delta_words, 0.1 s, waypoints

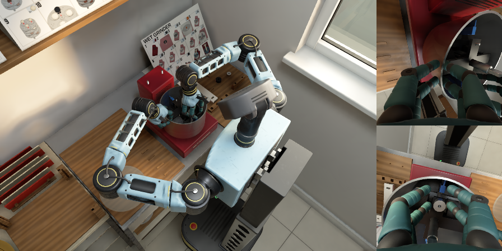R 37 1090 736, 16 98 -10, -51 -1 -86, 29, tips 19 -22 131, 19 22 131, -19 23 131, -19 -23 131. L -88 1099 705, 32 89 33, 62 -46 63, 0, tips 19 8 131, 19 -6 130, -19 -7 130, -19 7 130. Base. Camera 1311, 1 85 52, 100 -1 0

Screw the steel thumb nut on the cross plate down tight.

R right 3 up 1 away 6 ccw 25 close 12t500507500i500493500m500493500r500507500 L up 1 tipaway 0t500481490i500527483m500526484r500469477 B500500500
